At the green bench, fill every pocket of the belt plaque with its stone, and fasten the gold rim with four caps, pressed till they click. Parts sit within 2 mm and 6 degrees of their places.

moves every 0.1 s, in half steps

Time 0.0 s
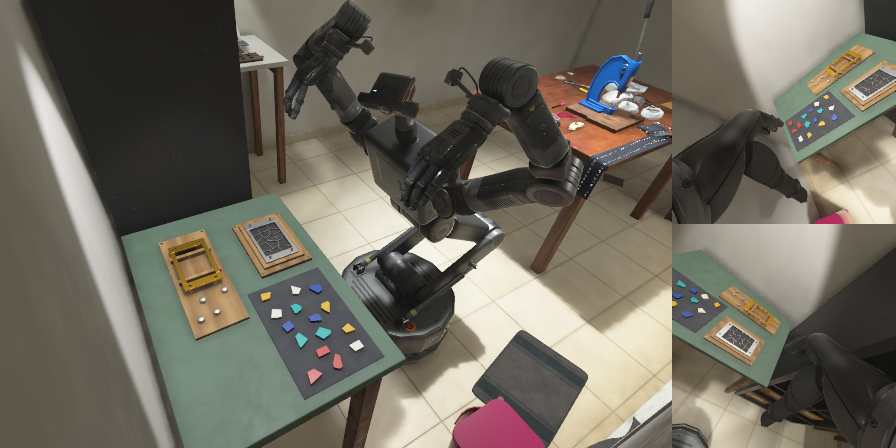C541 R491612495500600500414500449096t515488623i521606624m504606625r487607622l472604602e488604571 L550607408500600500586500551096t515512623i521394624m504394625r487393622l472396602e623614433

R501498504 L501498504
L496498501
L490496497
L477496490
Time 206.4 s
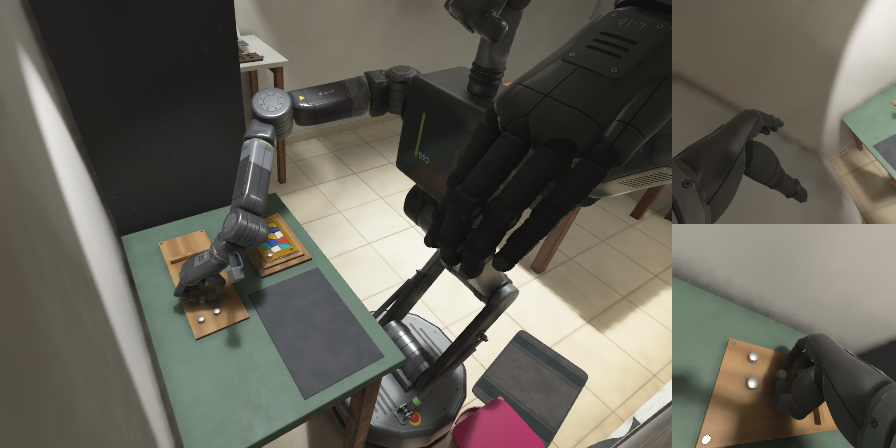C541 R434686399497600500402497482010t517529606i518565608m506544574r490540566l479539560e468608477 L532544310500600500585500552096t515512623i521394624m504394625r487393622l472396602e612539349

hold
Rt500503500i500497499
Rt500505500i500494499
hold
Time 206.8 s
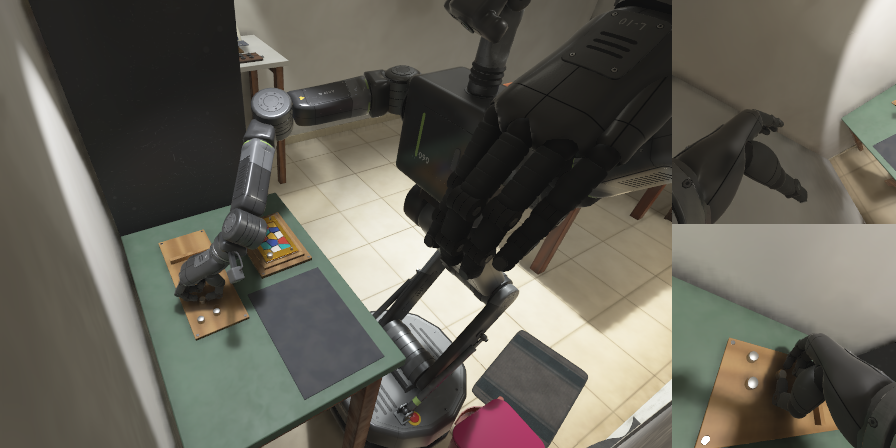C541 R434686399497600500402497482005t517532606i518561608m506544574r490540566l479539560e468608477 L532543310500600500585500552096t515512623i521394624m504394625r487393622l472396602e612539349

Ri501495500
Ri500495500
Rt500498499i500499499
Rt501501498i501497498m500500498r500501498l500500498
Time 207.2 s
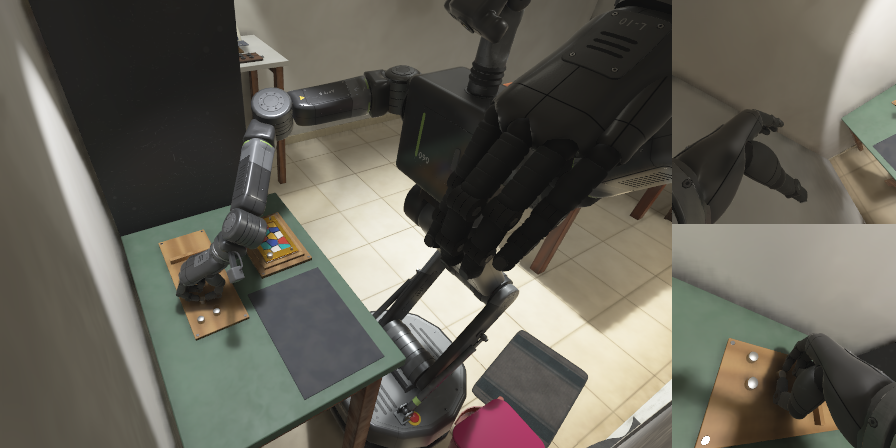C541 R434686399497600500402497482003t517532606i518558608m506544574r490540566l479539560e468608477 L532543310500600500585500552096t515512623i521394624m504394625r487393622l472396602e612539349

Rt501505497i501496497m500500497r500500497
Rt501507498i501494498m500500497l501500497
Rm500500497r500500497
Ri501493497m500500497r500500497l501501497
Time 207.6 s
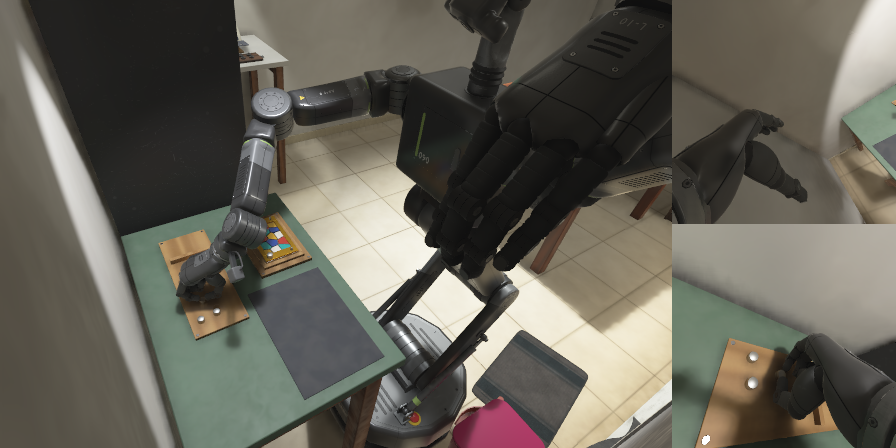C541 R434686399497600500402497482002t518533606i518558608m507544570r491540562l479539557e468608477 L533543310500600500585500552096t515512623i521394624m504394625r487393622l472396602e612539349

Rm500500497
Rm500500497r500500497l500500498
Rm500500497l500500498
R501496502m500500497r499500497l500500498
R501486502
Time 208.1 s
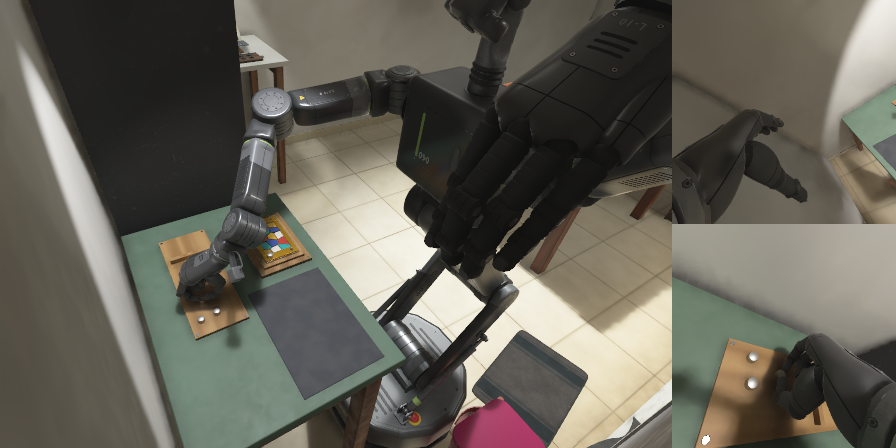C541 R434685399497600500402497482002t518533607i518558608m507544566r491540559l479540553e468608477 L532544310500600500585500552096t515512623i521394624m504394625r487393622l472396602e612539349

R506470508t500506497m500500497r499501498l500501498
R515456516
R535456533500504500500
R561464555500506500500m500501499r500502499l500501499
